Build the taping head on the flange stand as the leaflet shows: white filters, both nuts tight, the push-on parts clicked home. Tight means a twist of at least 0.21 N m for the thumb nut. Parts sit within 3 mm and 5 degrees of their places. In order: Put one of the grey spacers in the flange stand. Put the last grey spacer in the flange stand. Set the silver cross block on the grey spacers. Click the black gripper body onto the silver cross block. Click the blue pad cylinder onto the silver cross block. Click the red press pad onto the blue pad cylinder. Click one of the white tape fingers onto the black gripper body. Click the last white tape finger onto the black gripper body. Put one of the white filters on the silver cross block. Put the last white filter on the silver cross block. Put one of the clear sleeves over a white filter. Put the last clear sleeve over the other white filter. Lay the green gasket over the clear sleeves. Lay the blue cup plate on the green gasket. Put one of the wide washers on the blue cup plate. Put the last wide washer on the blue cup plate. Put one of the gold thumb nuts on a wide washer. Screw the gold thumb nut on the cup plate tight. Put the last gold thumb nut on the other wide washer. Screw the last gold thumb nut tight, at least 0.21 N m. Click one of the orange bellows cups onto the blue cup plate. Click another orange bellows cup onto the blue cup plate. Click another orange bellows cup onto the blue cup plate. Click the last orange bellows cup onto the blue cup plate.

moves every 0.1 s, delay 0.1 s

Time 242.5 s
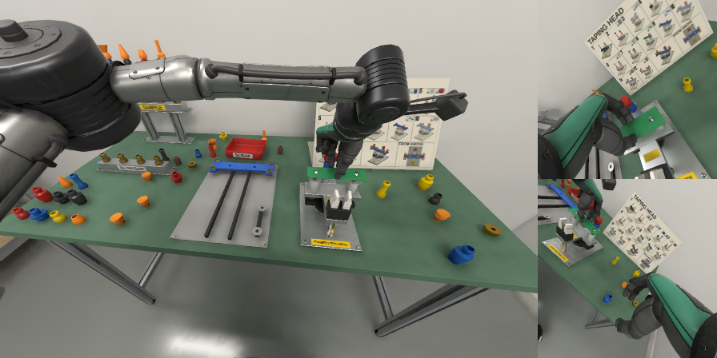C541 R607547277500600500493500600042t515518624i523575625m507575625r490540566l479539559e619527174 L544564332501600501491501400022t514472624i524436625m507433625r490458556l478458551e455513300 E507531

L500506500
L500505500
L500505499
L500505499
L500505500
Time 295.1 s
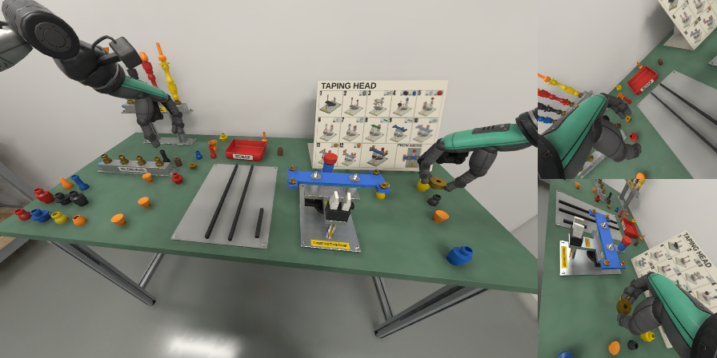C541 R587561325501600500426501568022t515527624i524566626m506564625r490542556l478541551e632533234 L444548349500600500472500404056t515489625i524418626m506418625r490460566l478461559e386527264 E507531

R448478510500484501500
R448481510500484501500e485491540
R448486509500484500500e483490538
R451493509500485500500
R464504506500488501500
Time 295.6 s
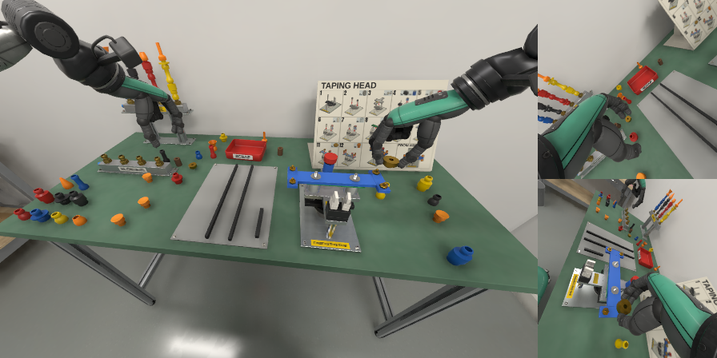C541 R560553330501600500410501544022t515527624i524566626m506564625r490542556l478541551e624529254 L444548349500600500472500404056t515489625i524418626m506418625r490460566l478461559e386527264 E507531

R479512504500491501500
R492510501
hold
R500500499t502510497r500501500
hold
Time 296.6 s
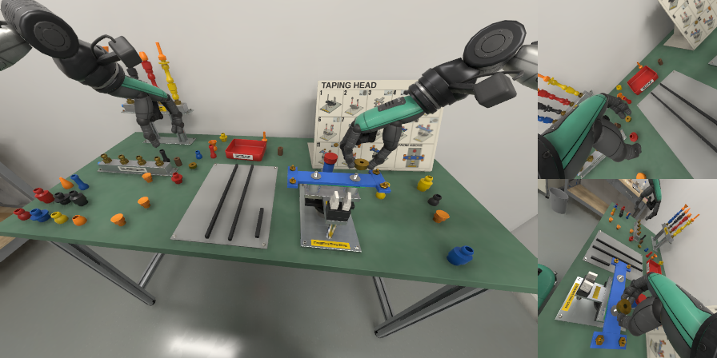C541 R555558331500600500407500537022t515528624i524566626m506564625r490543556l478541551e622531257 L444548349500600500472500404056t515489625i524418626m506418625r490460566l478461559e386527264 E507531

R500505500
R500505500
R500505500
R500505500
R500505500
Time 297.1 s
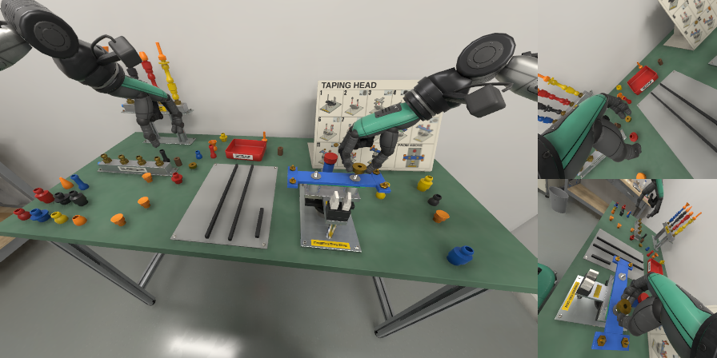C541 R555561331500600500407500537022t516528624i524566626m506564625r490543556l478541551e622532257 L444548349500600500472500404056t515489625i524418626m506418625r490460566l478461559e386527264 E507531

R500506500
R500506500
R500505499
R500505499
R500505499
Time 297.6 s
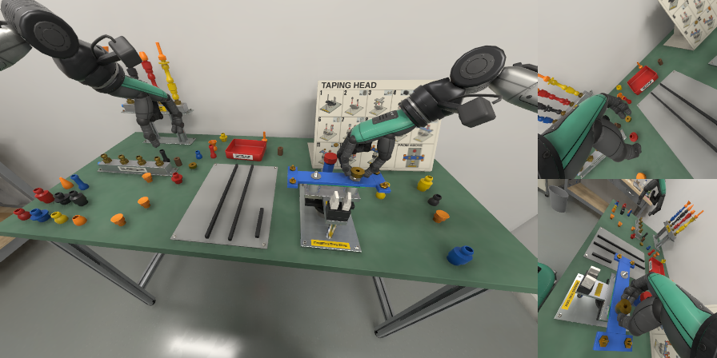C541 R555564331500600500407500537022t515528624i524566626m506564625r490543556l478541551e622533256 L444548349500600500472500404056t515489625i524418626m506418625r490460566l478461559e386527263 E507531

R500499499
hold
hold
hold
hold
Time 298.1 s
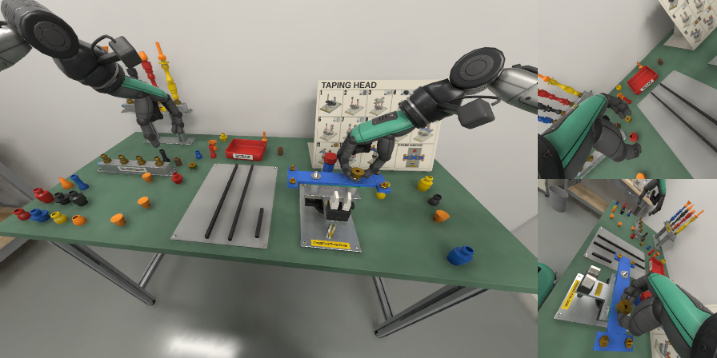C541 R555564331500600500407500537022t515527624i524565626m506564625r490543556l478541551e622533257 L444548349500600500472500404056t515489625i524418626m506418625r490460566l478461559e386527264 E507531

hold
R500500499500521499500
R500500499500542499500t503514497i499491497m500495498
R500499499501551500500t503515496
R500499499501552500500t504515496i499490497m499494497
R499499500501553499500m499493497e498487502
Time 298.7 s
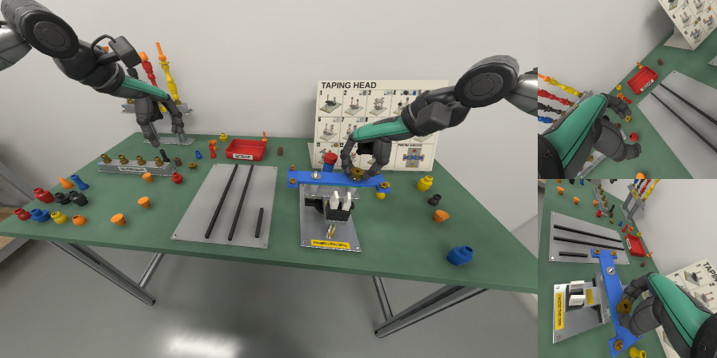C541 R555564331500600499449501586021t514528624i524565625m506563625r490543556l478541551e625531251 L444548349500600500472500404056t515489625i524418626m506418625r490460566l478461559e386527264 E507531

R499499500501553499500
R499499500501553499500
R499499500501553499500t505515496m500495498
R499498501501553499500e474487534
R500498501501553499500
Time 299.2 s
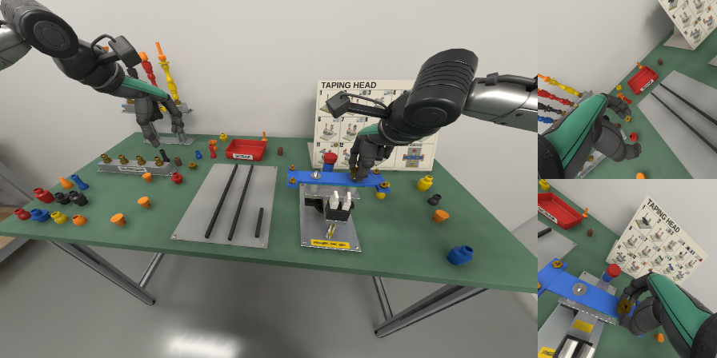C541 R555564331499600499548501587020t515528624i524564625m505562624r490543556l478541551e617525262 L444548349500600500472500404056t515489625i524418626m506418625r490460566l478461559e386527264 E507531

R499499501501553499500e465478532
R499499502500553499500e460464526 Le500499499
R500499502500553498500e455454520
R501499502500546498500t504512497i498493498m500497499e458457512
R501498502501509499500t501504500i499498500m500499500e482466495
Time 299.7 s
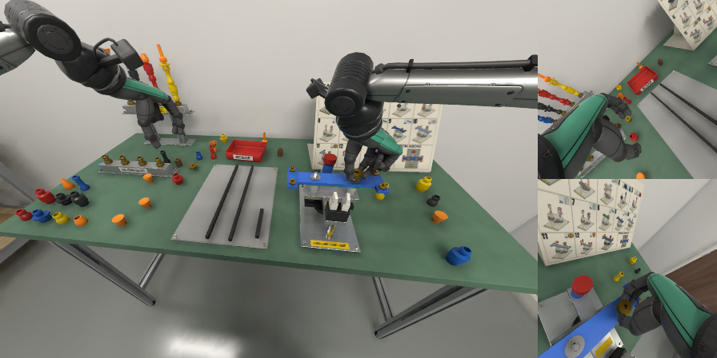C541 R555564331500600499597500525020t514528624i524564625m505562624r490543556l478541551e598508274 L444548350500600500472500404056t515489625i524418626m506418625r490460566l478461559e386528264 E507531

R501498503500469500500t500499500i500501500m500501500e513480479
R502499502500447501500t501499500i501501500m500501500
R501500501500442501500t501499500i501502500m500502500
R500500500500442500500t500499500i500503500m500502500
R499500500500442500500t499499499i500504500m500503500
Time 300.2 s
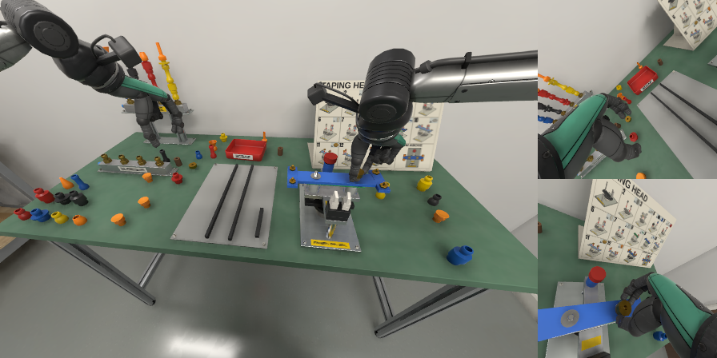C541 R555564331500600499549501587027t515523625i525567625m505564624r490543556l478541551e613508260 L444548349500600500472500404056t515489625i524418626m506418625r490460566l478461559e386528264 E507531

R499500499500442501500t499499499
R500499499500443502500t499500500i500502500m500504500r500499502l500499501e526523471
R500499500500445502500t500500501i500501500m501504500r500497504l500499503
R500499501501448502500i499501500m501503501r500498506l501497504
R500499501500450501500m501502501r500500504l501499506
